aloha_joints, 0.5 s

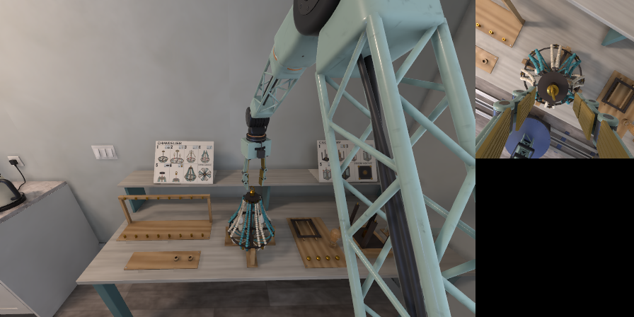R joints -9 27 100 -1 51 168, 765 117 444, 3 -1 -100, 37 -93 1, 73. Torso joints 192. Base. Camera 73 209 907, 91 -1 -42, -1 -100 0
[-0.162, 0.468, 1.752, -0.012, 0.896, 2.936, 0.42, 0.192, 0.000, 0.000, 0.000]

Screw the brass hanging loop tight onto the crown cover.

[-0.059, 0.252, 2.223, -0.143, 0.316, 2.945, 0.46, 0.192, 0.000, 0.000, 0.000]
